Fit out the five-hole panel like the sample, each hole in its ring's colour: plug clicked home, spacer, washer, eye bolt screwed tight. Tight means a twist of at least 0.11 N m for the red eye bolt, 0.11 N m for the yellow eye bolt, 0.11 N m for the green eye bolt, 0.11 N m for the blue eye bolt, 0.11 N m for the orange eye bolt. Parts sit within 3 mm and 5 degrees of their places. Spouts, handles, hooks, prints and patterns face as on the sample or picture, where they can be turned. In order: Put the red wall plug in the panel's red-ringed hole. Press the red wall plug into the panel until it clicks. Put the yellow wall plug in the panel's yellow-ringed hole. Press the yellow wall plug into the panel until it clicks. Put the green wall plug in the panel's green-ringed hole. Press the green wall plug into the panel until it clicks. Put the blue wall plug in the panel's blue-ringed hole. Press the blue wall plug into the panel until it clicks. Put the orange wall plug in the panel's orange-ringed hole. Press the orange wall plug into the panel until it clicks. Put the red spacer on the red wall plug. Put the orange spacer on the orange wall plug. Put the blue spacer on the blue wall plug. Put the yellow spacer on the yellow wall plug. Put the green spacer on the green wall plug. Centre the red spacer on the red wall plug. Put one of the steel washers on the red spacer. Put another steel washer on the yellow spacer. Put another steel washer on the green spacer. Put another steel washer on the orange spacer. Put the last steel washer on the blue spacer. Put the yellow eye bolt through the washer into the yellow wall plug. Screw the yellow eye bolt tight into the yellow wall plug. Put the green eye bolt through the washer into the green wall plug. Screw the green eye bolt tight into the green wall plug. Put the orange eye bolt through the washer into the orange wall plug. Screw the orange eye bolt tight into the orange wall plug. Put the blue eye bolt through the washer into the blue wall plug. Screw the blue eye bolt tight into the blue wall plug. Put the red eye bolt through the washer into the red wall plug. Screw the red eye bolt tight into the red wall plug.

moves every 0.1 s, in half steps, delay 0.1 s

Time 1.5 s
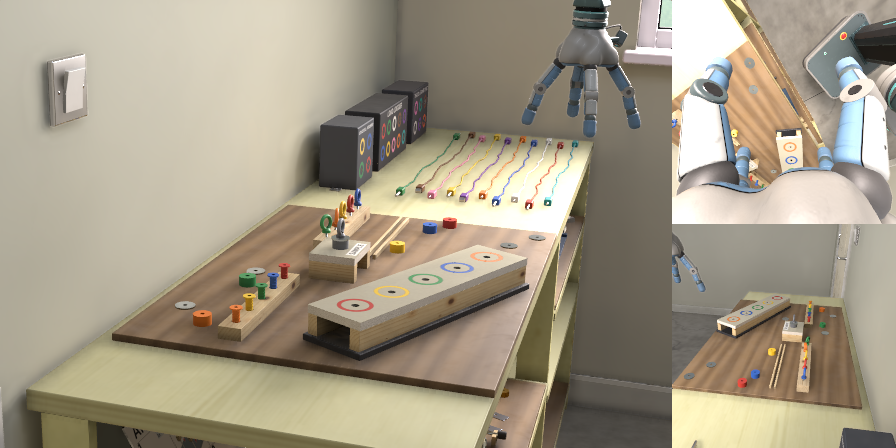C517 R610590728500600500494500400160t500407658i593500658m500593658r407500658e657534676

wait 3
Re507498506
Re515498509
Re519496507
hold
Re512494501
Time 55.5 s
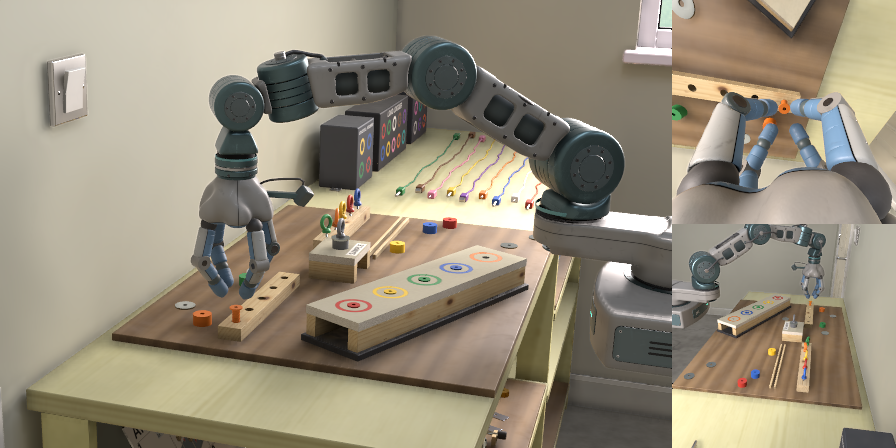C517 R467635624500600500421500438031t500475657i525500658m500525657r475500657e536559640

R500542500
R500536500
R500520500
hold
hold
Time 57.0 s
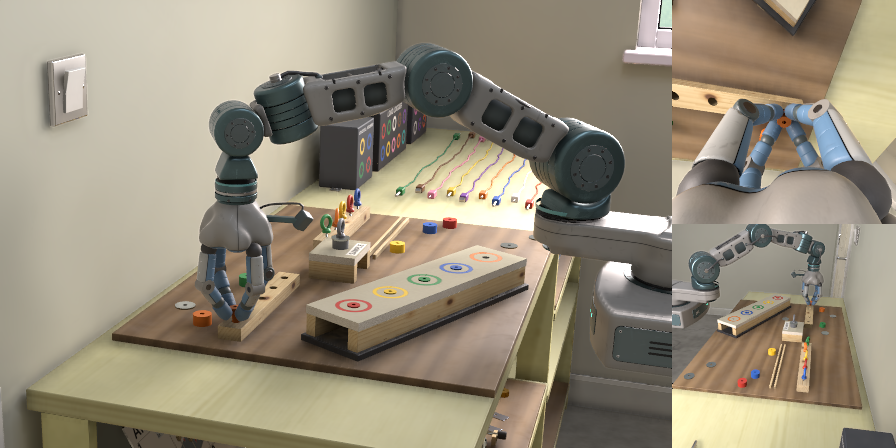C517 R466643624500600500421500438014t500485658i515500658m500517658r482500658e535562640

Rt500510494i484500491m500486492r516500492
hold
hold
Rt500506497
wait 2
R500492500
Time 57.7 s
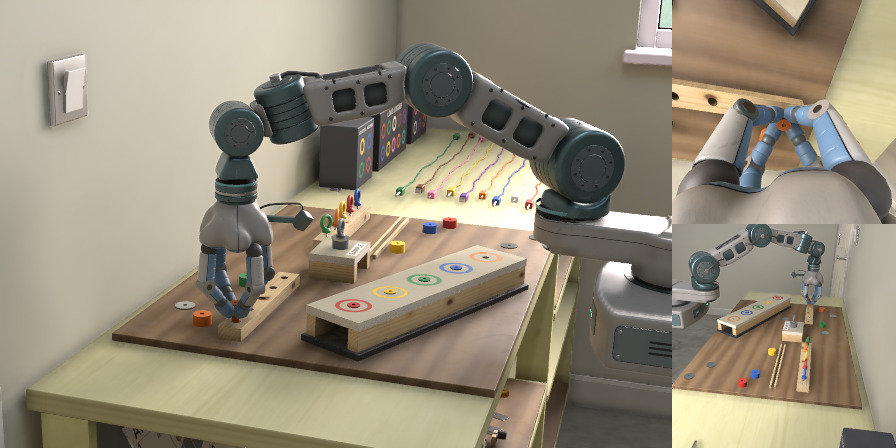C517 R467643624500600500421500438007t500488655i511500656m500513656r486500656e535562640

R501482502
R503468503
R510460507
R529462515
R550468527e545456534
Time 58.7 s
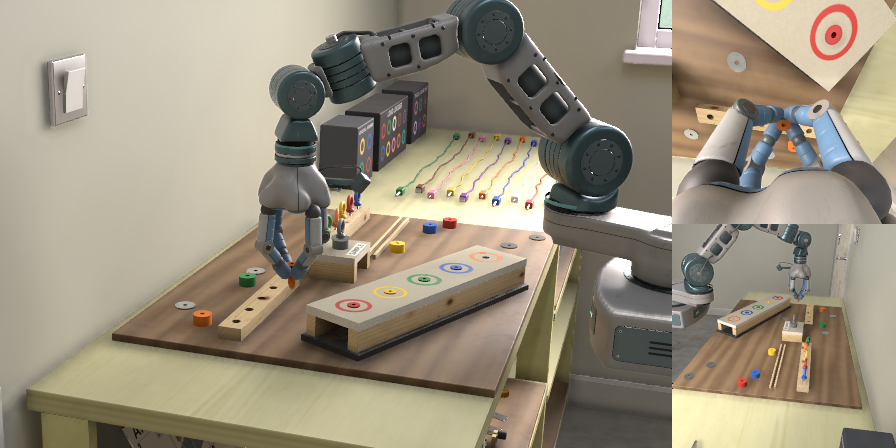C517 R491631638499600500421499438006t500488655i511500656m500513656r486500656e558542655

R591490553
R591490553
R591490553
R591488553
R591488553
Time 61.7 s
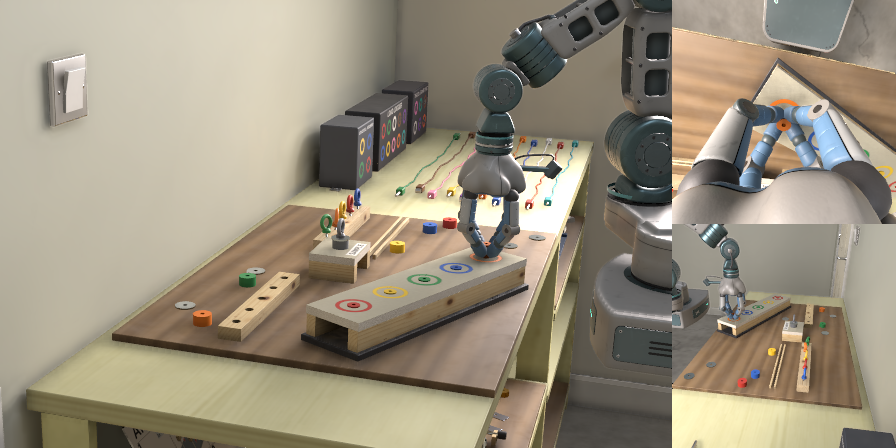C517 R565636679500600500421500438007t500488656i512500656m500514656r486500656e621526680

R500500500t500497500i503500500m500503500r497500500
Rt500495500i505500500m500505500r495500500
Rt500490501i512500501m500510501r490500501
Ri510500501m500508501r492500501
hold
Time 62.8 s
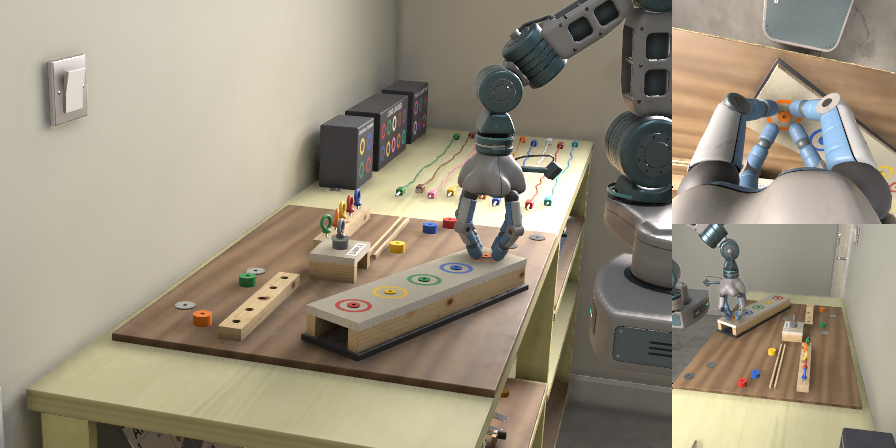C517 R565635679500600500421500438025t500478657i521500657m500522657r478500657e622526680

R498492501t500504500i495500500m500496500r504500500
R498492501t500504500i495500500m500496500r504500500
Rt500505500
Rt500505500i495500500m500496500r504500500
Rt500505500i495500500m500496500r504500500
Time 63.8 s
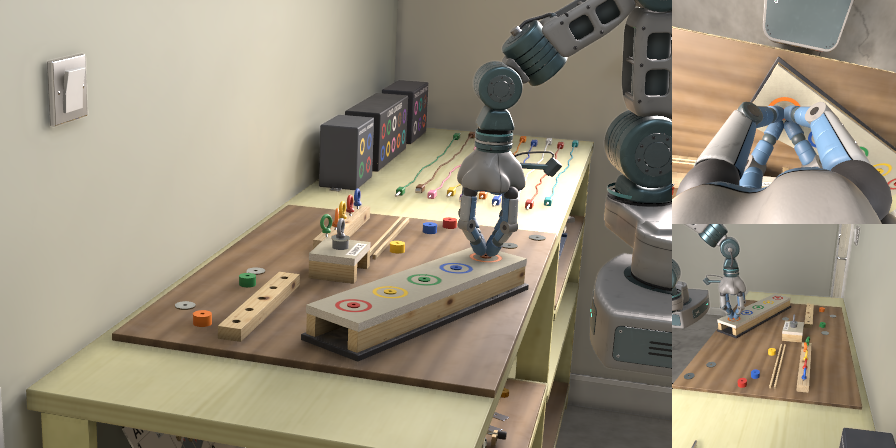C517 R564635679500600500421500438005t500489659i511500659m500513658r487500658e622526680

R500516500t500505499m500494500r506500500
R500520500m500493499r507500499
R500528500t500511494i486500492m500488493r512500493
R500532500t500524485i466500477m500468478r532500478
R500536500t500535474i452500458m500455459r545500459
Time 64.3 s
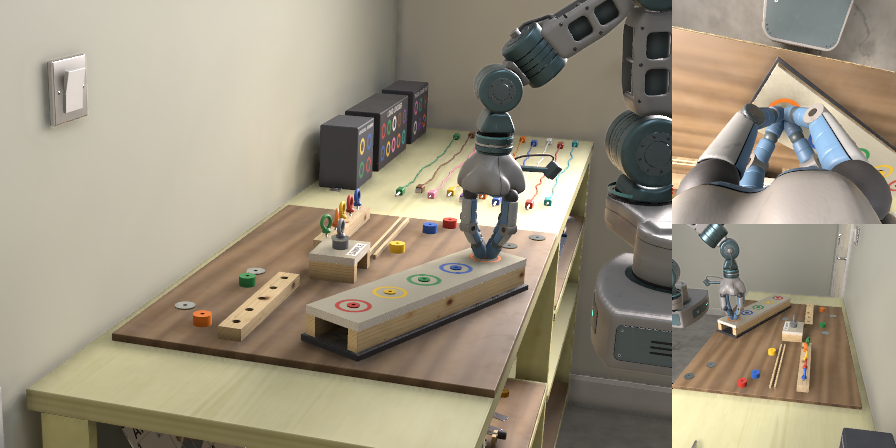C517 R564636679500600500421500438000t500491658i510500658m500510658r490500658e621526680

Rt500537471i450500452m500453454r548500454
Rr547500454
hold
R501534502
Rt500535472i452500453m500454455r546500455
R502526504t500525481i463500469m500465470r535500470
R502518504t500502494i491500490m500492490r509500490
R502502510t500485499i513500499m500513499r487500499
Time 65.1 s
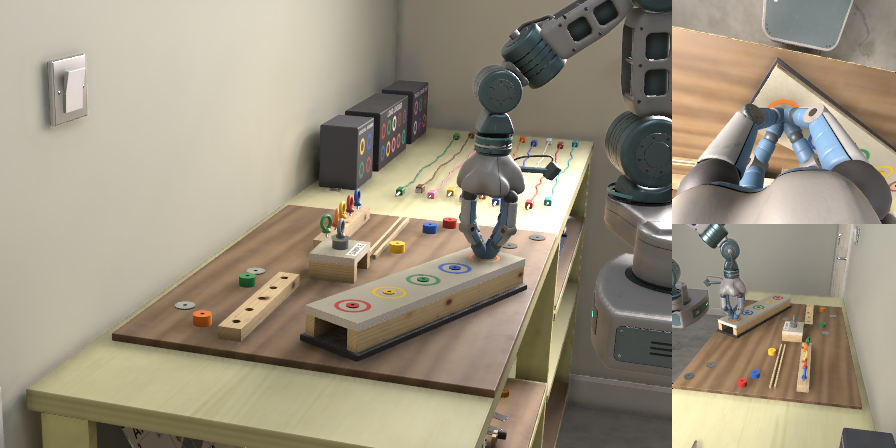C517 R564636679500600500421500438000t500492657i509500658m500509657r490500657e621527680

R501486522500504500500t500494501i506500501m500506501r495500501
R499478547501508502500t500485502i516500502m500515502r485500502
R497482570501512502500t500486502i515500502m500515502r485500502
R495492588500514500500t500487500i513500500
R493500600500516500500t500493500r492500500
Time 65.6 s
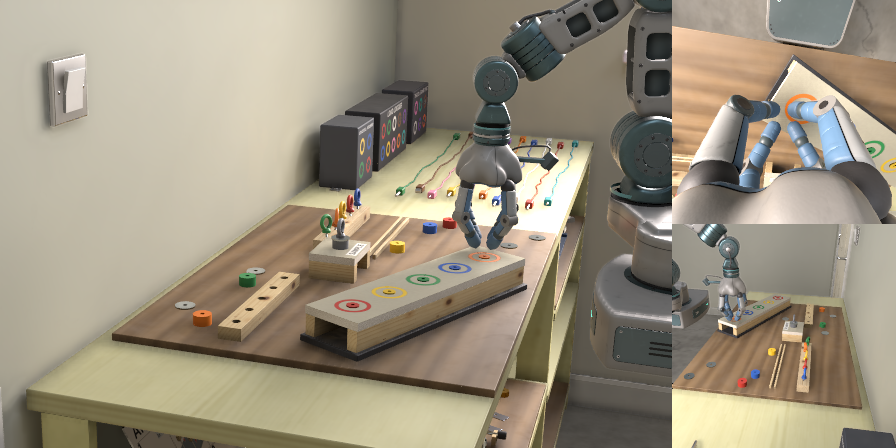C517 R564633691500600500417499444033t500473658i525500658m500525658r475500658e622527682

R493506604502518499500
R493510604502518499500e473514537
R492510603503516501500i501500500
R494512602501516502500
R491512604501518502500
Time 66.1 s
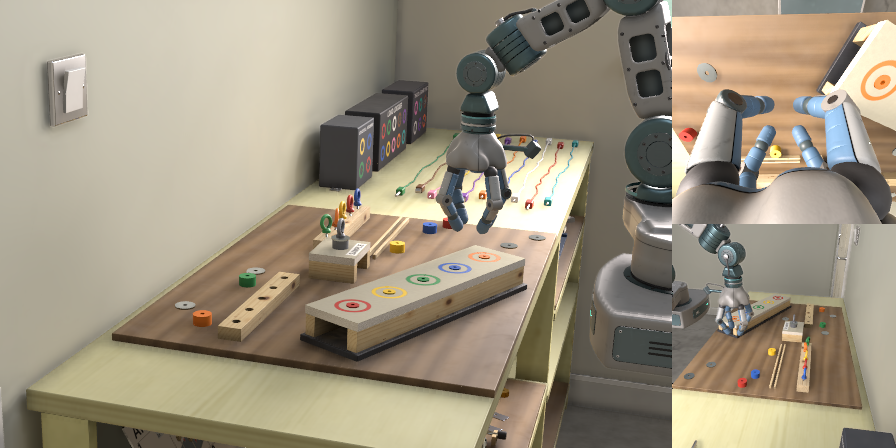C517 R562634719500600500410500457042t500469658i530500657m500530658r470500657e615530692

R491512604502518499500
R492510603502516499500
R492512603503516501500
R492512603503518501500
R492512603503518501500
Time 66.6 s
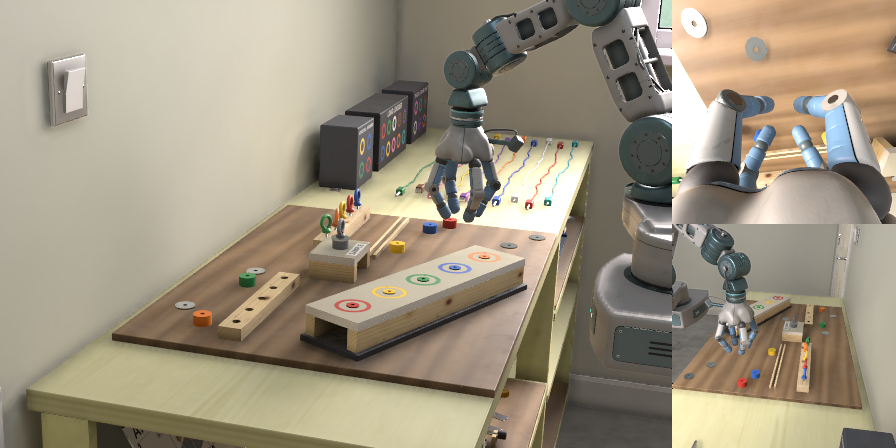C517 R561637747500600499404500472042t500469658i531500658m500530658r470500657e606538706

R492510598503516501500
R494510591501514502500
R495508566501512502500
R495506542502508499500
R498502519
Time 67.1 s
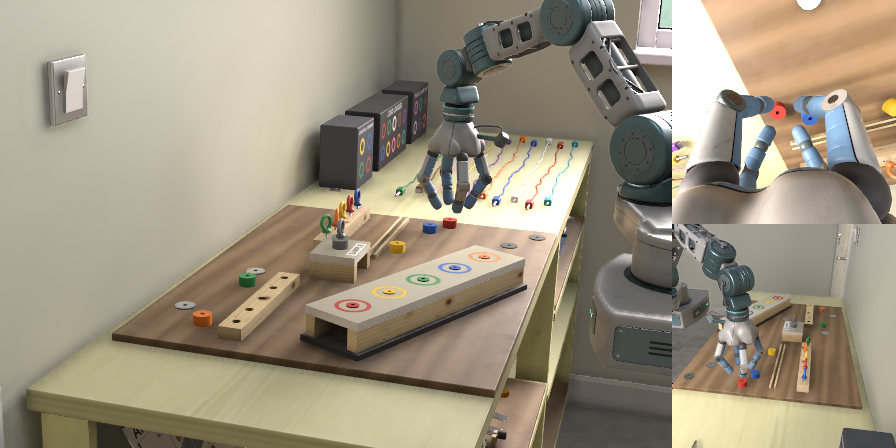C517 R560640769500600499401500485042t500469658i531500658m500530658r469500657e600547718

R498500505
hold
hold
hold
hold
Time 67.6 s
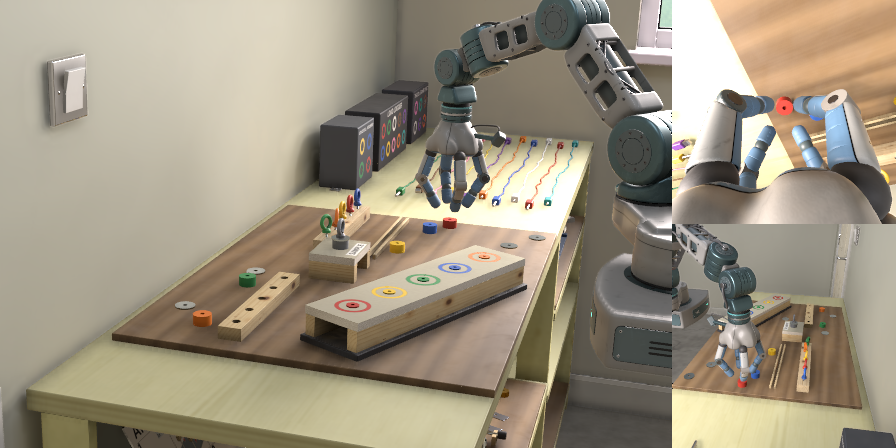C517 R559640771500600500401500486042t500469658i531500658m500530658r469500657e600547718

R500512500
R500524500
R500536500
R500538500
R500532500
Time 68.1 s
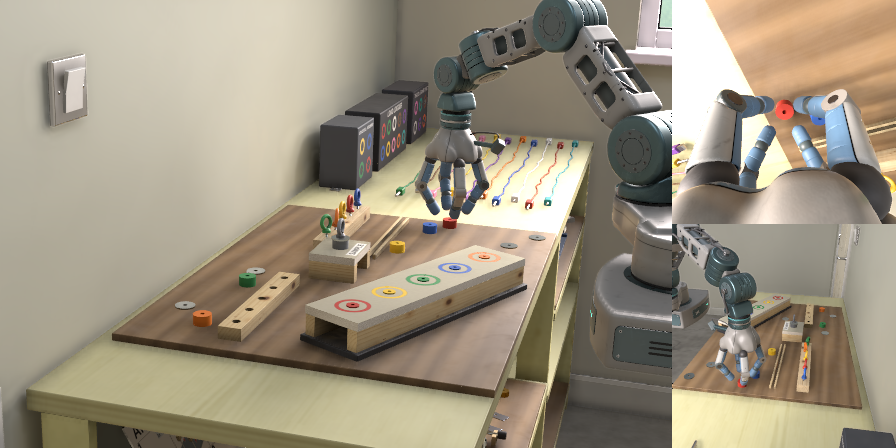C517 R559646771500600500401500486042t500469658i531500658m500530658r469500657e598549720

R500520500
hold
R500502500
R500500500
Rt500505500i495500500m500494500r505500500
hold
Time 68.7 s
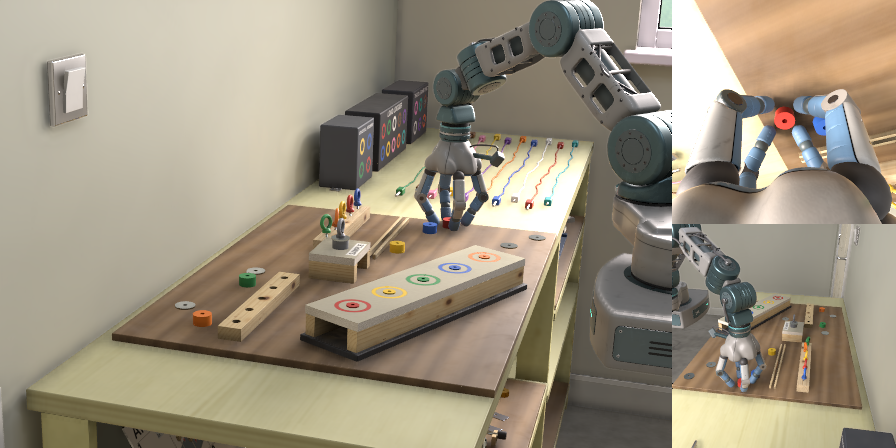C517 R559650771500600500401500486042t500469658i530500658m500530658r470500657e598550721

Rt500505500i495500500r505500500
Rt500506500i495500500m500494500r505500500
Rt500505500i495500500m500494500r505500500
Rt500506500i495500500m500494500r505500500
Rt500501500i495500500m500499500r505500500
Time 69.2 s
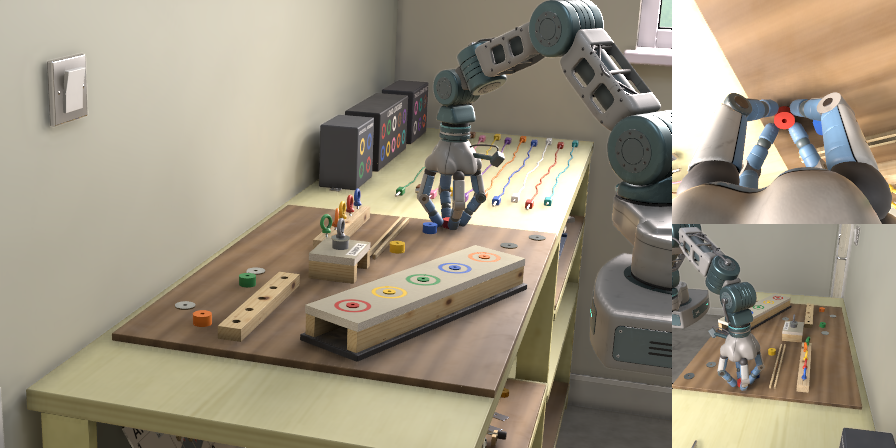C517 R559650771500600500401500486026t500477658i523500658m500522658r477500658e598550721

Ri499500500r502500500
Rt500505497i494500497m500492496r505500497
Rt500509496i489500495m500486494r510500495
Rt500511495i485500492m500483492r514500493
hold
Ri486500493
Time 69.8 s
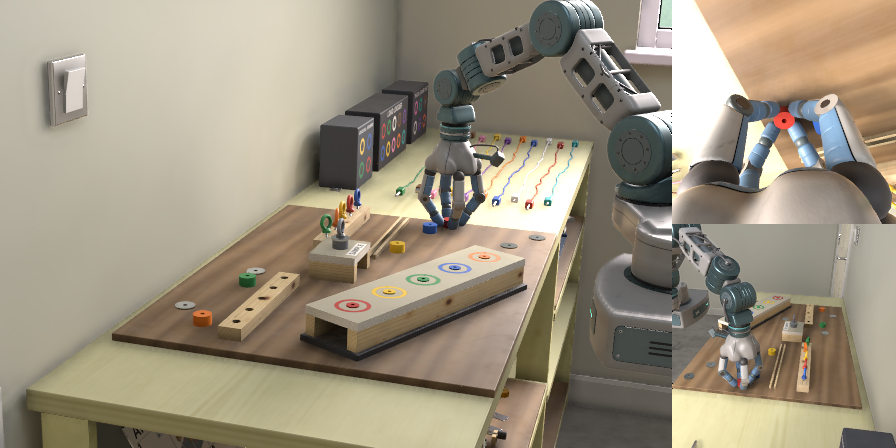C517 R559650771500600500401500486023t500479657i521500657m500521658r479500657e598550721

hold
hold
R499494498
R497484495
R494472478
R488466459e511476471
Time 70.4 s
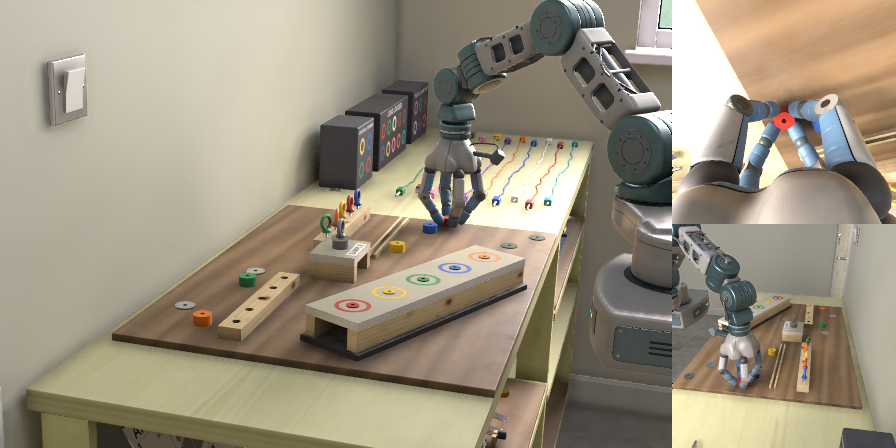C517 R559647770500600500401500486023t500479657i521500657m500521658r479500657e598548719

R479468435e510470460
R474476415
R469484404
R467488401
R469490400
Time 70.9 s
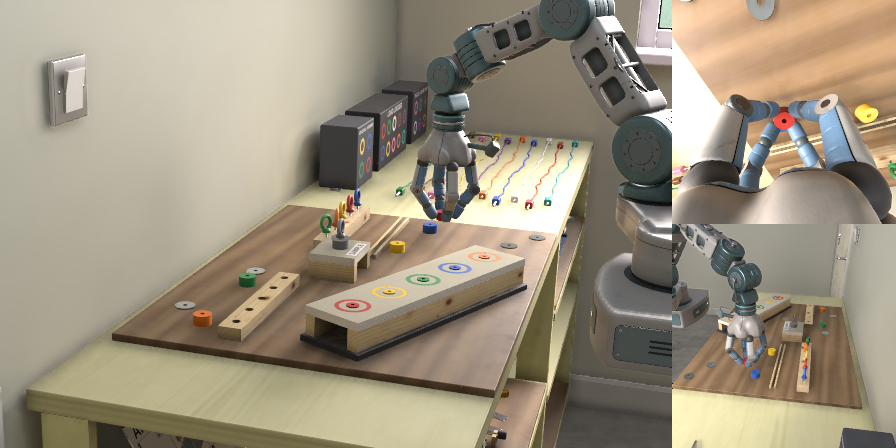C517 R552641750500600501401500486023t500479657i521500657m500521658r479500657e599539706

R467490401
R467490401
R467490401
R469490400
R469490400
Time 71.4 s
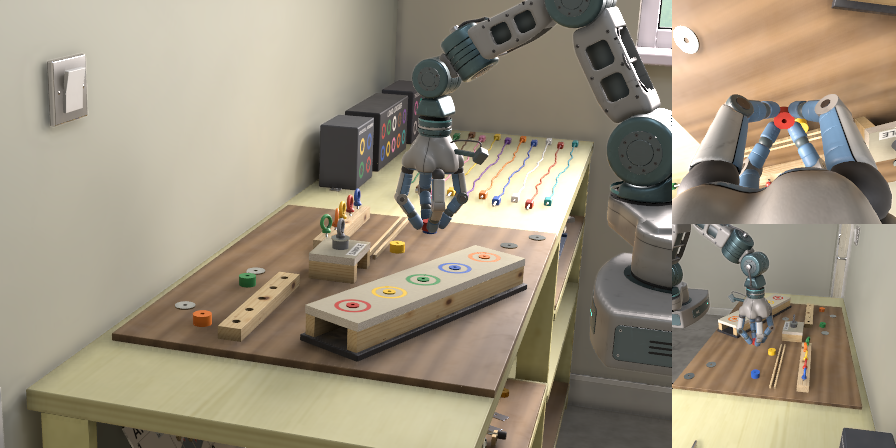C517 R543638723500600501401500486023t500479657i521500657m500521658r479500657e597534693

R467490401
R467490401e493496466
R469490400
R470490402
R467490401
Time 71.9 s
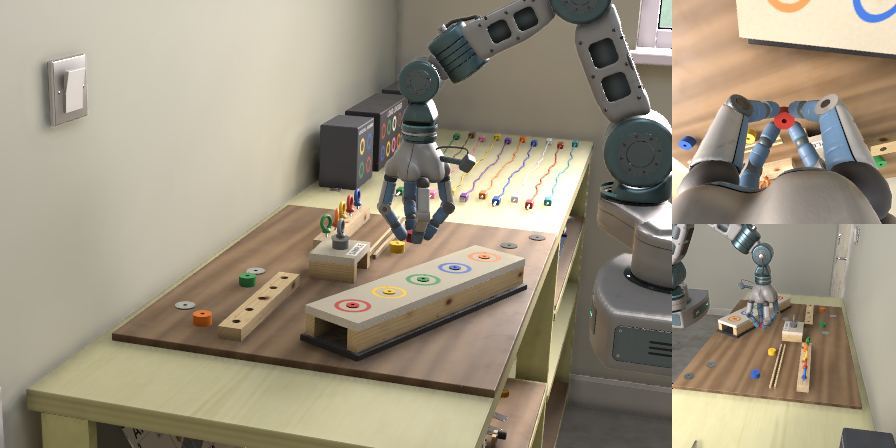C517 R535635696500600501401500486023t500479657i521500657m500521658r479500657e594532683

R467490401
R469490400
R467490401
R467490401
R467490401
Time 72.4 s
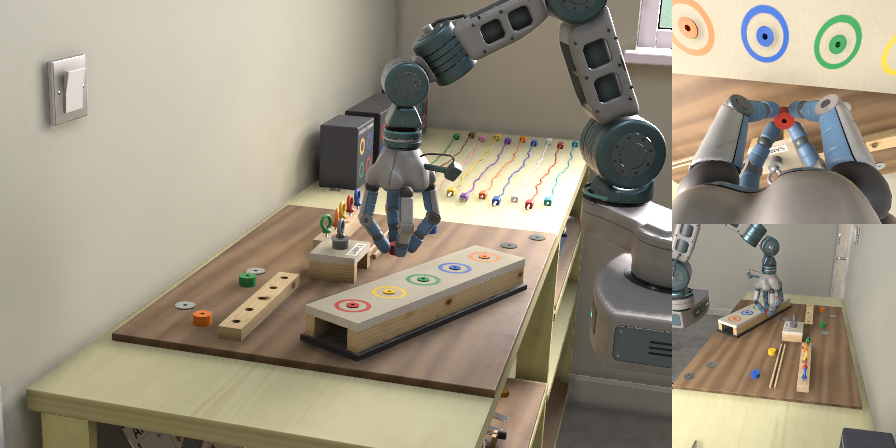C517 R526633669500600500401500486023t500479657i521500657m500521658r479500657e587532673

R469492400
R469494400
R467496401
R467496401
R467496401e463516453
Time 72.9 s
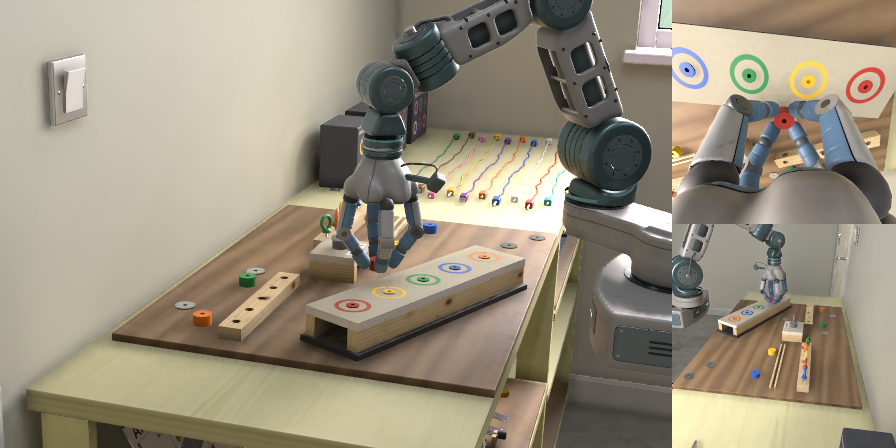C517 R517631641501600500401501486023t500479657i521500657m500521658r479500657e576533661

R469500404e463520453
R475506417
R479514435
R487520462
R495522485
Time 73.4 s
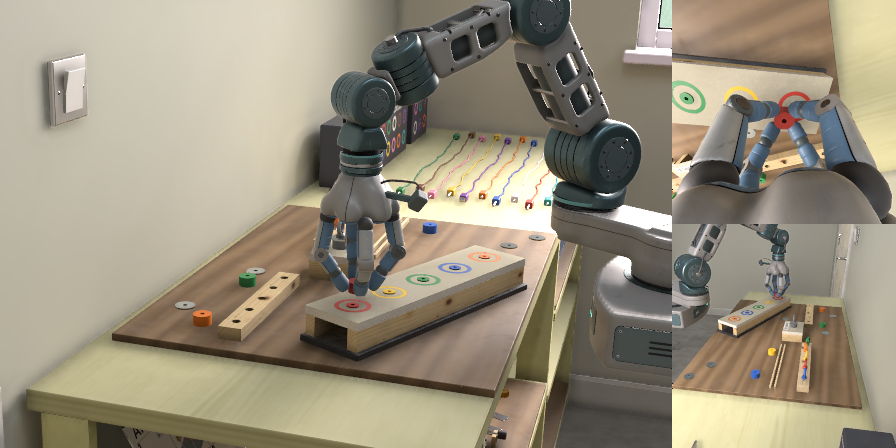C517 R509633620501600500401501486023t500479657i521500657m500521658r479500657e567538650

R498516496
R499510498
R500504500
hold
hold
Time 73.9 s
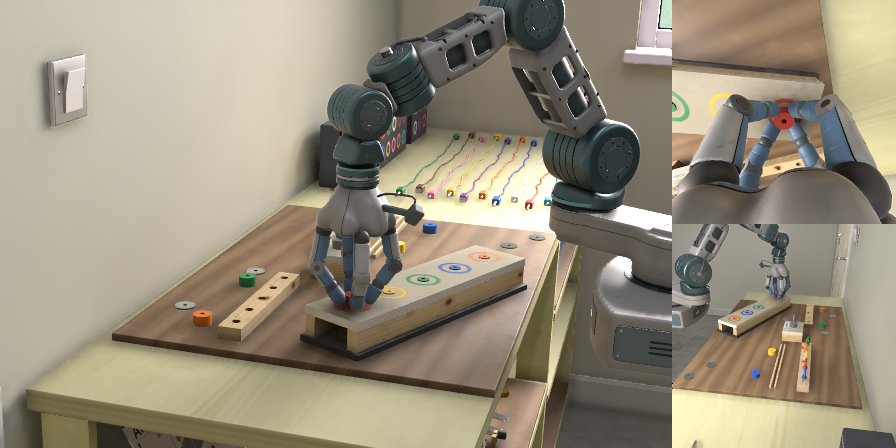C517 R509635618500600500401500486023t500479657i521500657m500521658r479500657e566539649

R500504500
R498504501500500500500
R497504499
Rt500507497i490500495m500489495r510500495
Rt500502499i496500498m500496498r503500498
Rt500499500i501500500m500501500r499500500
Rt500497500i503500500m500503500r497500500
Rt500495500i505500500m500505500r495500500
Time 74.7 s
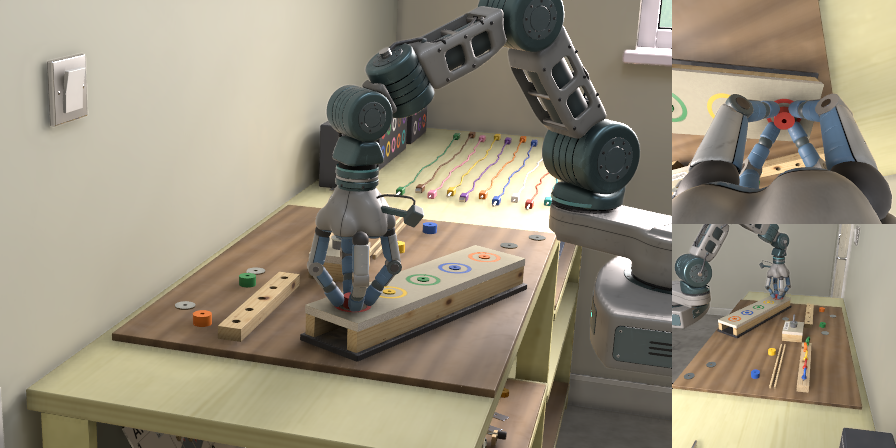C517 R509636618500600500401500486025t500478657i523500657m500522658r478500657e566539649

Rt500491500i509500500m500510500r491500500
Rt500493500i507500500m500511500
Ri504500500m500510500r495500500
Rt500499500
hold
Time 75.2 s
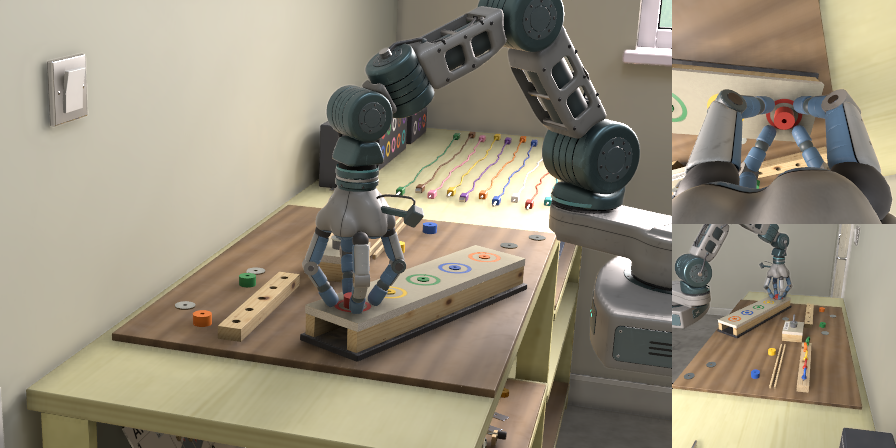C517 R509636618500600500401500486045t500469657i531500657m500534657r470500657e566539649

Rm500498500
Rt500503499i496500499m500496499r503500499
Rt500506498i491500497m500490497r509500497
Rt500509497i486500495m500486495r514500495
R500494500t500498501i503500501m500500501r498500501
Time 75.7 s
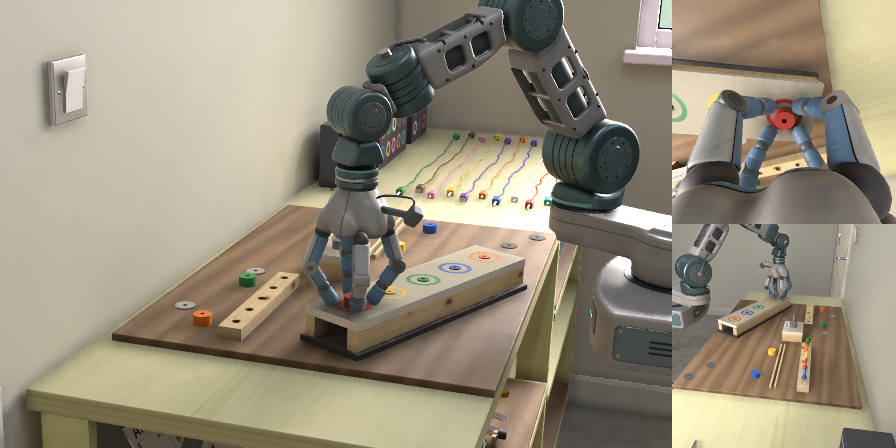C517 R509636618500600500401500486033t500475656i524500655m500526655r476500655e566539649

R498486501
R486476504500498500500i510500503r490500503
R477474506500496500500i505500502r495500502
R482484504500496500500t500499500i501500500
hold
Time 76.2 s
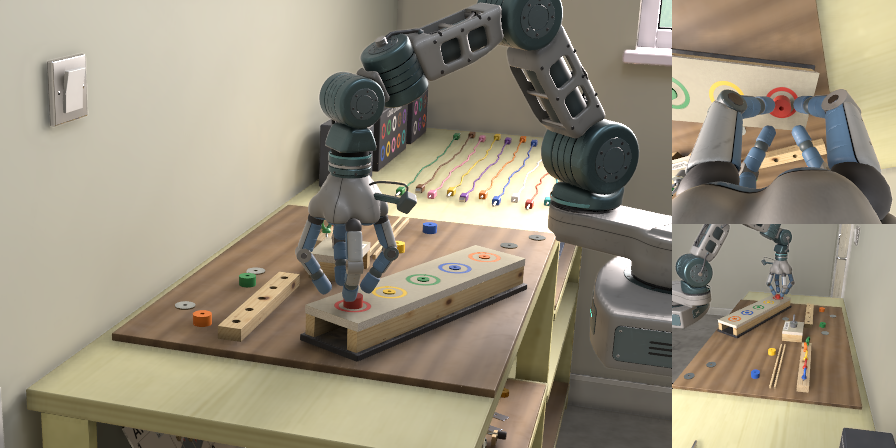C517 R505631619500600500401500484041t500470657i531500658m500530657r469500658e565539649

Rr501500500
R498500501
R483504506500496500500
R461510511500492500500
R435518517500488500500
R413522521501482502500
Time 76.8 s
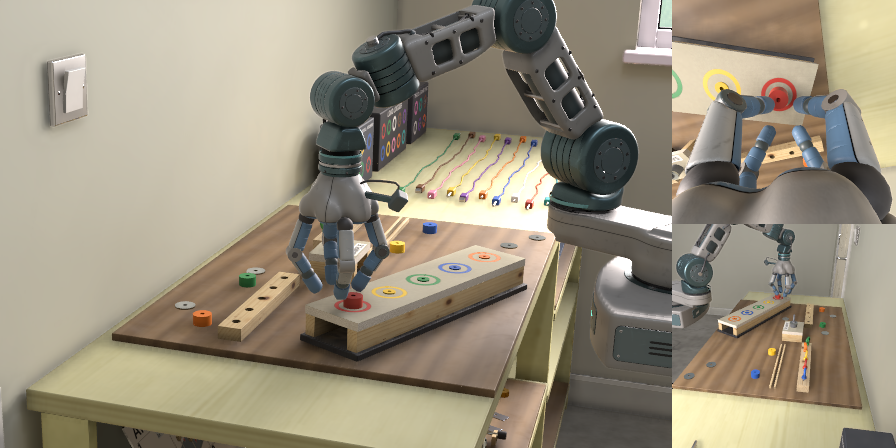C517 R500632621500600500402500479042t500469657i530500657m500530657r470500658e559542648

R399532525499480503500
R399530525499480503500
R403524527501480502500
R402524526502480504500
R401526524500480504500
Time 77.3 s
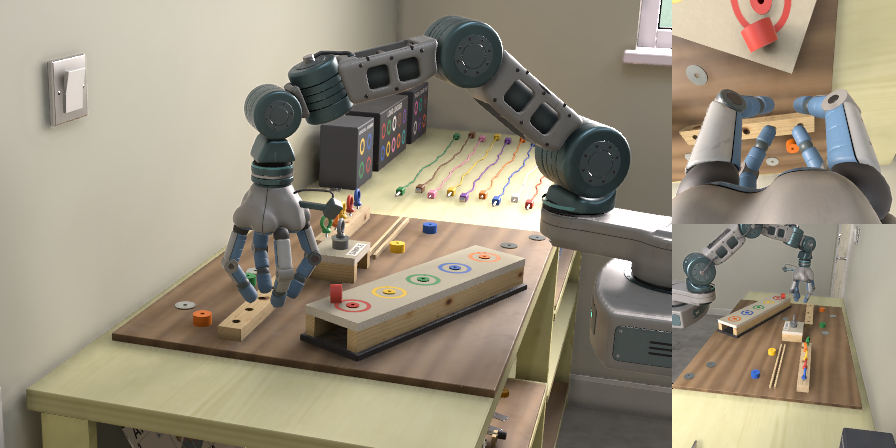C517 R474639628500600500408500462042t500469657i530500657m500530657r470500658e539558645

R403526525500480504500
R422530521501484502500
R444536513501490502500
R469532505501494502500
R488526503
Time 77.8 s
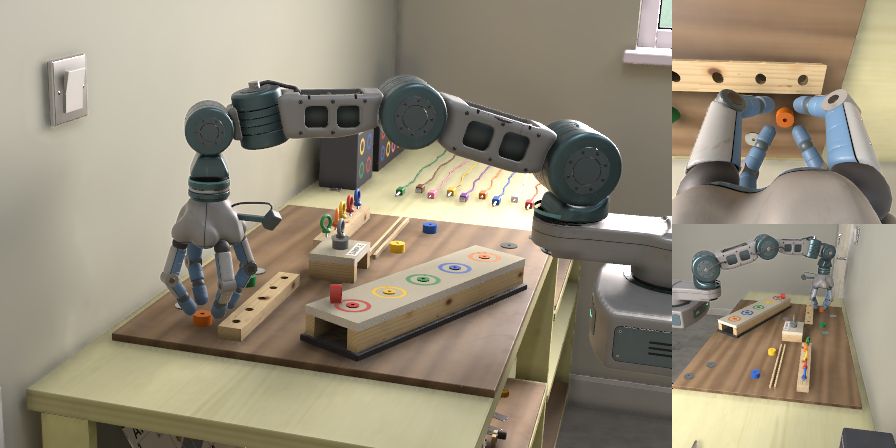C517 R454647633500600500414499450042t500469657i530500657m500530657r470500658e526578641

R498516501
hold
hold
Rt500504500i496500500m500495500r506500500
Rt500505500
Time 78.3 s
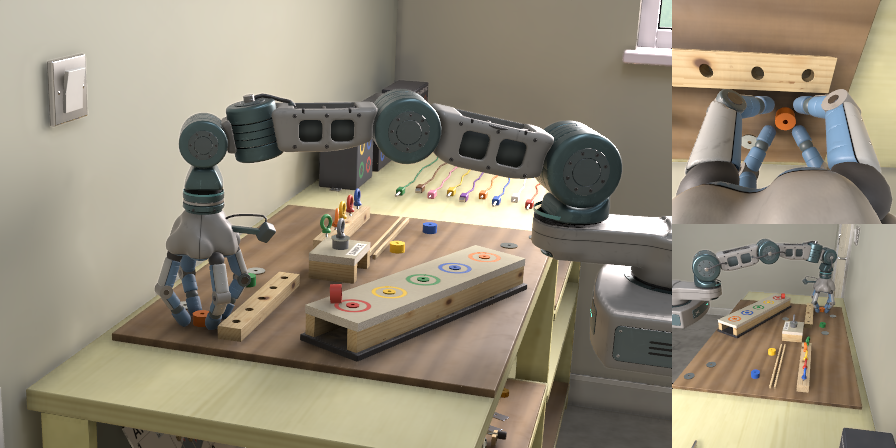C517 R453650633499600500414499449042t500470657i530500657m500530657r470500658e526579641

Ri496500500m500495500r506500500
Rt500505500i496500500m500495500r506500500
Rt500505500i496500500m500495500r506500500
Rt500505500i496500500m500495500r506500500
Rt500505500i496500500m500495500r506500500
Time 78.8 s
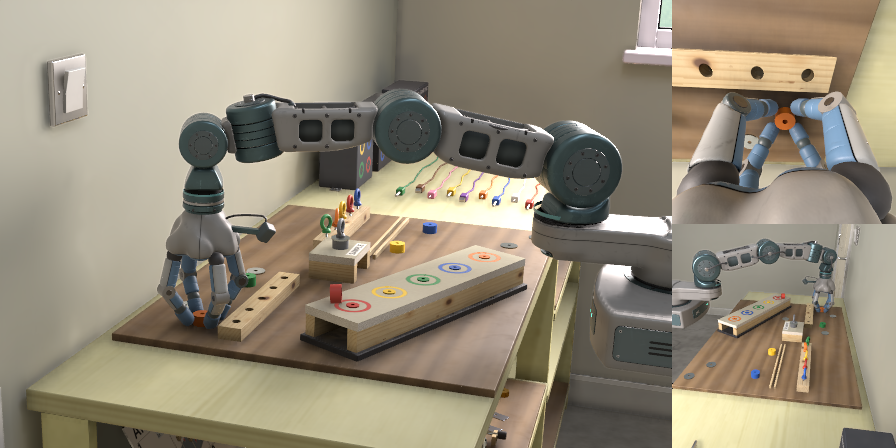C517 R453650633499600500414499449027t500477657i524500657m500523658r479500658e526579641

Rt500505500i496500500m500495500r506500499
Rt500502499i497500499m500497498r504500498
Rt500504497i492500496m500491495r509500495
Rt500508495i487500493m500486492r514500492
Ri487500493m500486493r514500492
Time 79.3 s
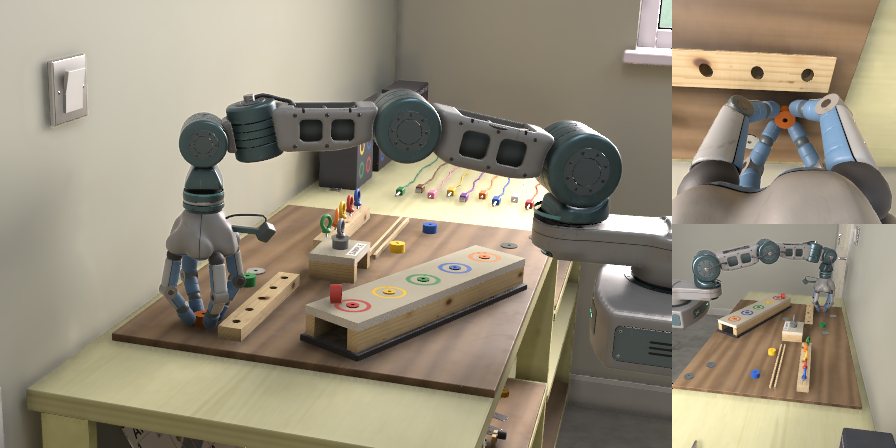C517 R453650633499600500414499449022t500480657i522500657m500521657r481500658e526579641

Rr514500493
hold
Ri488500495
hold
hold
R500492500
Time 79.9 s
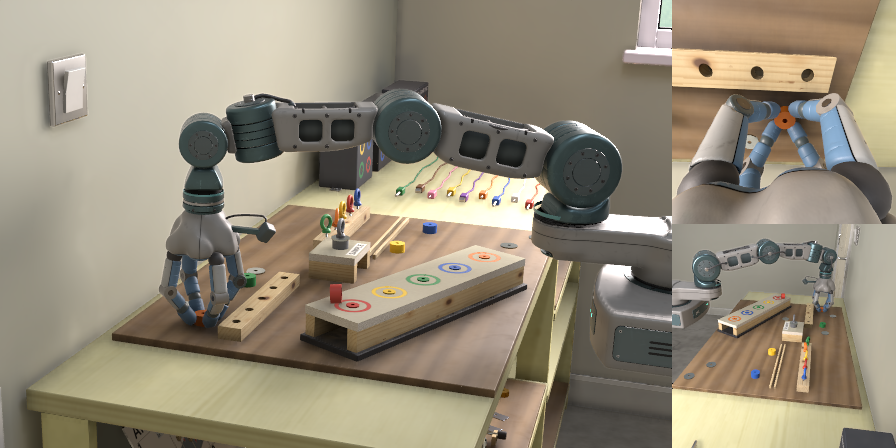C517 R453650633499600500414499449021t500480657i522500657m500520657r482500657e526579641

R505482502
R519468509
R541460518e536436536
R567460531e559418552
R586466539e575412558
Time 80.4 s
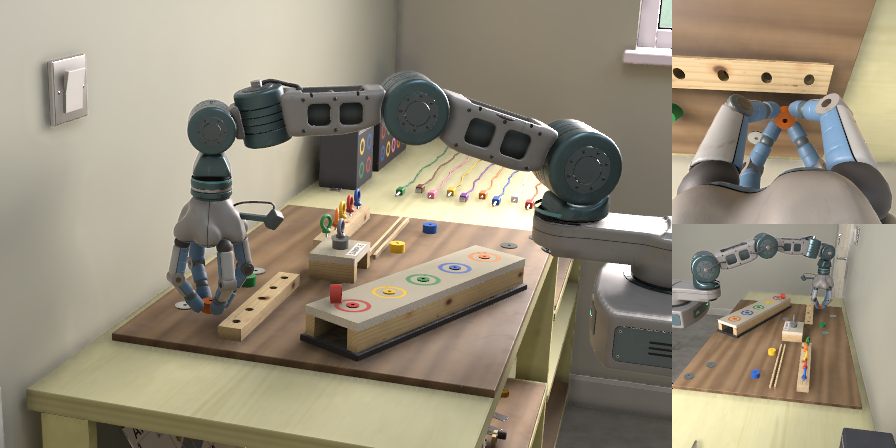C517 R459643636499600500414499449021t500480657i522500657m500520657r482500657e533566647

R596476541
R601482542
R601486542
R599486542
R599486542
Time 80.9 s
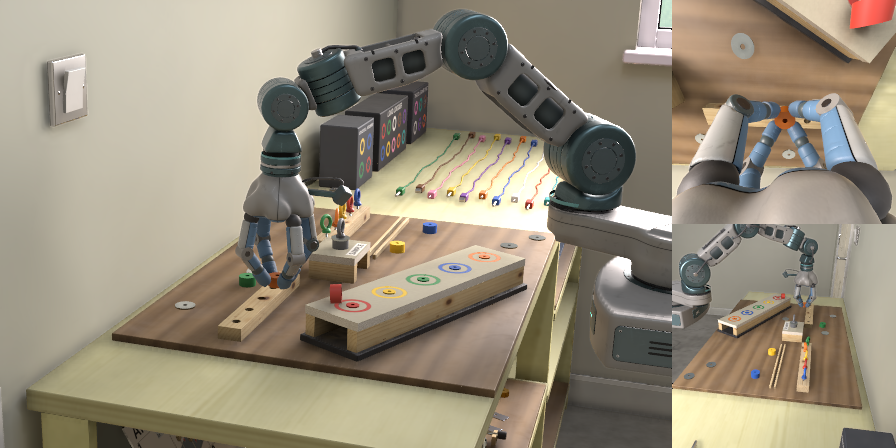C517 R486637647498600500414498449021t500480657i522500657m500520657r482500657e556546660

R600486544
R600486544
R599486542
R599486542
R600488544
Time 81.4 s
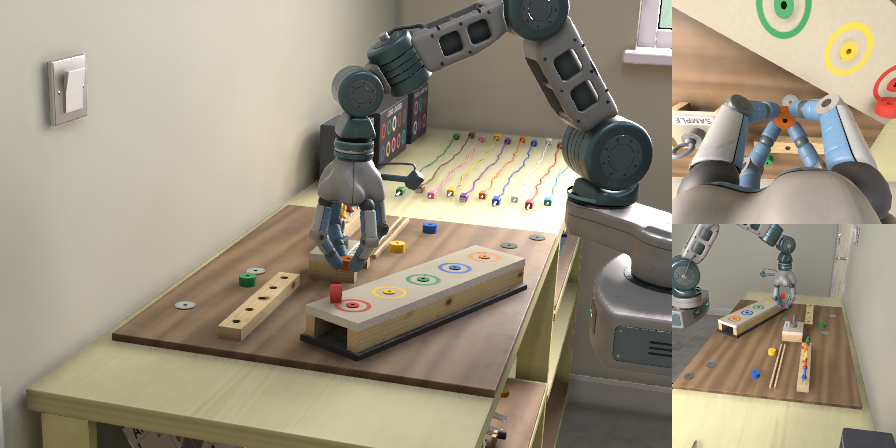C517 R513633658498600500414498449021t500480657i522500657m500520657r482500657e580534670

R600488544
R597490543
R599492542
R599494542
R599496542
